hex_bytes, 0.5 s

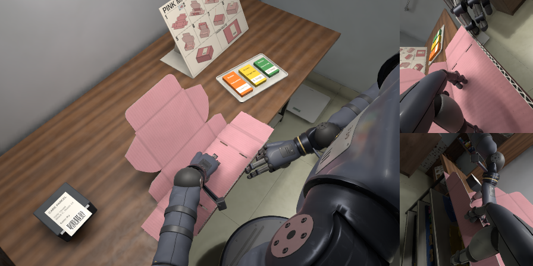R 184 822 410, -40 92 4, -87 -36 -33, 77, tips 15 4 127, 23 96 127, 6 96 126, -10 40 65, -21 39 58. L -3 851 411, -20 96 18, -61 2 -79, 91, tips 14 6 124, 24 -101 124, 6 -98 125, -10 -41 66, -21 -39 59. Base. Camera 1648, -1 83 56, 100 2 0

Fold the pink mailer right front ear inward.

7707575FE9A69849AC0078008008008008008008008008008008008008008008008008008008008008003668097E88097F2829818800800800800800800800800800800800800
